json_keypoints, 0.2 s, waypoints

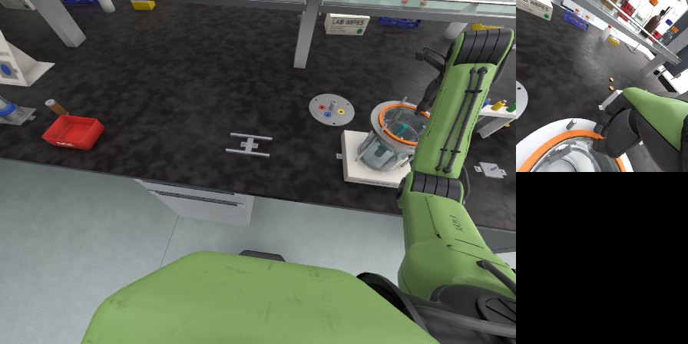R 617 -414 1020, -5 0 -100, 71 -70 -3, 9, tips 14 32 125, 22 55 125, 7 57 125, -10 43 55. Base. Camera 115 8 1424, 48 6 -87, 13 -99 0
{"arm": {"points": [623.0, -413.2, 1139.9, 607.1, -403.4, 1020.5, 627.8, -423.7, 1019.6], "thumb": [13.8, 32.2, 124.8], "index": [22.2, 55.3, 125.0], "middle": [6.8, 57.0, 125.2], "ring": [-9.9, 42.9, 55.5]}, "base": [0.0, 0.0, 0.000]}

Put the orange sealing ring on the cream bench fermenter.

{"arm": {"points": [623.1, -413.2, 1140.0, 603.9, -400.2, 1020.7, 631.0, -426.9, 1019.5], "thumb": [14.8, 30.2, 124.8], "index": [22.0, 61.9, 125.1], "middle": [6.7, 62.4, 125.2], "ring": [-9.9, 40.9, 61.5]}}
